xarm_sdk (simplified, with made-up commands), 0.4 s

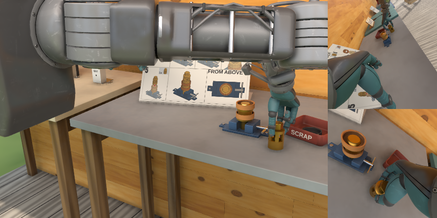R 580 -361 51, -25 4 -97, 96 -12 -25, 36, tips 16 23 124, 24 74 125, 5 74 125, -10 41 62. L 614 190 170, 0 -1 -100, -29 96 -1, 96, tips 15 12 123, 21 -106 124, 4 -106 125, -13 -107 122. Base. Camera -390 -657 483, 77 53 -34, 56 -83 -4
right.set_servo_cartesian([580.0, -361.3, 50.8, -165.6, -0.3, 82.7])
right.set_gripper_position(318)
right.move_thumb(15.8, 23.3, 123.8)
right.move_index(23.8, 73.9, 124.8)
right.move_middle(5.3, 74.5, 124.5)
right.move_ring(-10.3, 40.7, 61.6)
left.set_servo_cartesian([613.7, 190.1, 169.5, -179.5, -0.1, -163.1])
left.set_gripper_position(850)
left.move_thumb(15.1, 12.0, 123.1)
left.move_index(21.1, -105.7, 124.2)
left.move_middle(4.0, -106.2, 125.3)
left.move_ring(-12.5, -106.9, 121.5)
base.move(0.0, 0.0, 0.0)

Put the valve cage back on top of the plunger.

right.set_servo_cartesian([580.4, -361.4, 65.2, -165.5, 0.0, 88.8])
right.set_gripper_position(186)
right.move_thumb(17.8, 55.6, 111.8)
right.move_index(21.5, 53.8, 120.1)
right.move_middle(5.7, 55.1, 118.3)
right.move_ring(-10.3, 41.7, 57.1)
left.set_servo_cartesian([613.7, 190.3, 169.6, -179.5, -0.1, -163.1])
base.move(0.1, 0.0, 0.0)
